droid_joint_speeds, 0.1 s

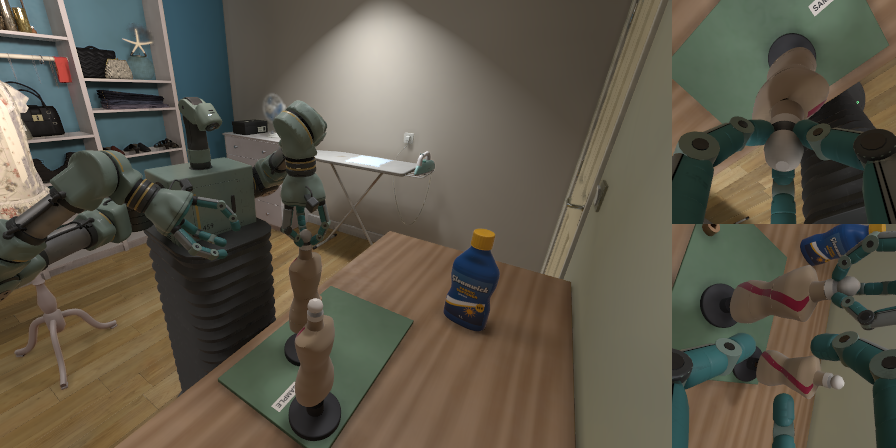R joints 87 61 -44 126 -103 87 -142, 440 -171 351, 45 66 -61, 85 -10 52, 53, tips 0 -32 147, 27 16 146, -34 19 146. L joints 127 -5 -113 51 -89 121 -83, 533 -32 337, 0 6 -100, -3 -100 -6, 18, tips 0 17 145, 14 -9 146, -15 -9 146. Torso joints 452. Base. Camera 990 -461 647, -60 69 -40, 75 66 3

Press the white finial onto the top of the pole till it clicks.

[0.00, 0.00, 0.00, 0.00, 0.00, 0.00, 0.00, 0.63, 0.000, 0.000, 0.000, 0.000, 0.000, 0.000, 0.000, 0.000, 0.000, 0.00, -0.01, 0.01, 0.02, 0.00, -0.01, 0.03, 0.98, 0.000, 0.000, 0.000, 0.000, 0.000, 0.000, 0.000, 0.000, 0.000, 0.000, 0.000, 0.000, 0.00]
